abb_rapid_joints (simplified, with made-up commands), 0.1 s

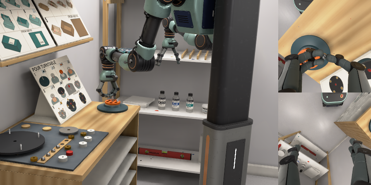R joints 36 -7 72 -6 -109 -88, 594 -181 227, 0 0 -100, 0 100 0, 126, tips 0 -75 146, 12 74 147, -12 74 147. L joints 16 3 78 2 -94 -88, 507 257 84, 0 0 -100, -5 100 1, 4, tips 0 12 129, 12 -11 131, -12 -8 130. Torso joints 936. Base. Camera -1189 1091 595, 83 -50 -25, -51 -86 3
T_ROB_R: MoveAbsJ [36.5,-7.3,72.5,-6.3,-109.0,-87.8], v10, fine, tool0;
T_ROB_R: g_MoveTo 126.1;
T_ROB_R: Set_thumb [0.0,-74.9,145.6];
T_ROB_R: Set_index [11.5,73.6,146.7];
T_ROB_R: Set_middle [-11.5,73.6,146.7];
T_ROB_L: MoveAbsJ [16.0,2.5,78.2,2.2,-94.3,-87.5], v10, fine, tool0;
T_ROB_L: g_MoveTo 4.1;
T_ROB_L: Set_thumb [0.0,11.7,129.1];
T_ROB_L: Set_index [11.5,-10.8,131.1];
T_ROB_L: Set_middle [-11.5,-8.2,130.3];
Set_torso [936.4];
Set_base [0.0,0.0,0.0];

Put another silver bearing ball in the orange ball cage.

T_ROB_R: MoveAbsJ [36.5,-7.3,72.5,-6.2,-109.0,-87.8], v10, fine, tool0;
T_ROB_L: MoveAbsJ [23.1,-2.7,68.6,-2.7,-91.2,-87.5], v400, fine, tool0;
T_ROB_L: g_MoveTo 0.0;
T_ROB_L: Set_thumb [0.0,8.7,126.9];
T_ROB_L: Set_index [11.5,-5.5,128.1];
T_ROB_L: Set_middle [-11.5,-5.9,128.3];
